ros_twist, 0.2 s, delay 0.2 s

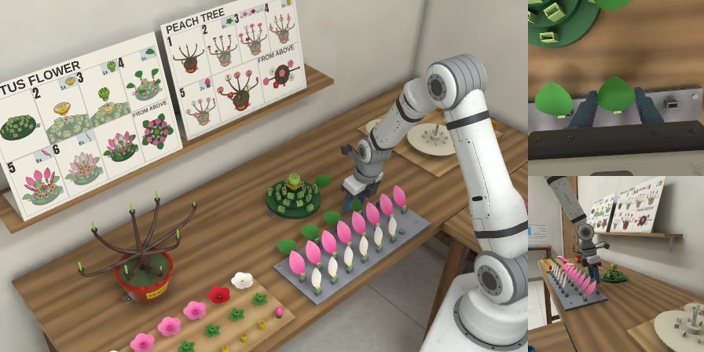R 503 -253 36, 18 -7 -98, -32 -95 1, 51. Camera 59 990 1188, 40 -67 -63, -86 -52 1

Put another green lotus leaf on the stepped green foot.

twist: {linear: {x: 0.017, y: -0.008, z: 0.087}, angular: {x: 0.00, y: 0.00, z: 0.00}}
gripper: {position: 0.049}
